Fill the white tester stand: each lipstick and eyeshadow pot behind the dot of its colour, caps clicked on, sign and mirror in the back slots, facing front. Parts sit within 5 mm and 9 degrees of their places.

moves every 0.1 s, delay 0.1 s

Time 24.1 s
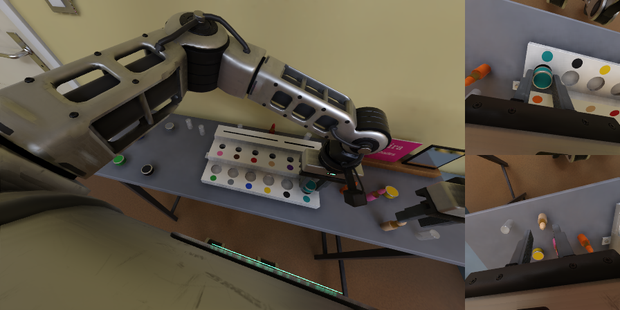C555 R602595266500600500403500523035e630528200 L556603290500600500403500523031e489529310 E518555

R500517499500500499500 L500504501
R499525499 L500506501
R499528499 L500506501
R500524499 L500505500
R500516500 L500505500
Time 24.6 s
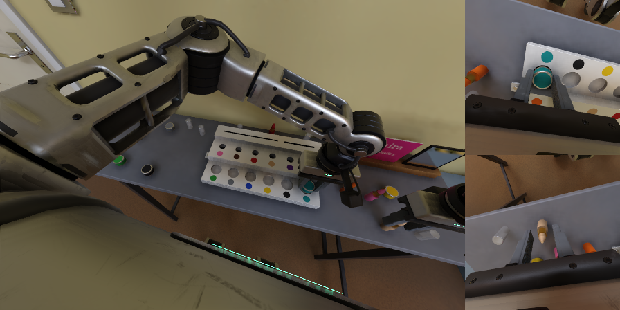C555 R602605265500600500403500523035e630528203 L556605290500600500403500523031e489530310 E518555

R500508501 L500505500
hold
R500500500
L500500500
hold
R500500500500500500480 L500500500500500500510
hold
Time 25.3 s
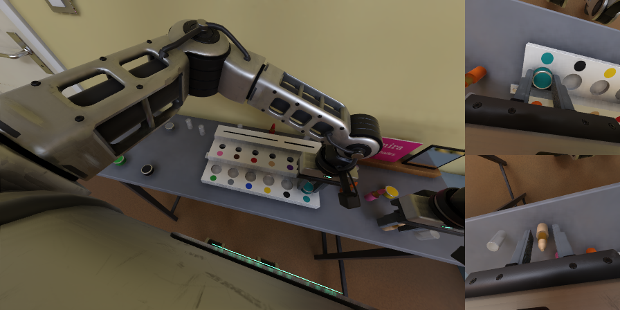C555 R602608265500600500403500523035e631528204 L555607290500600500403500523031e489531310 E518555

hold
hold
L499494500
R500500500500500500495 L499483501500499500500
R498495501 L491474505500498500493
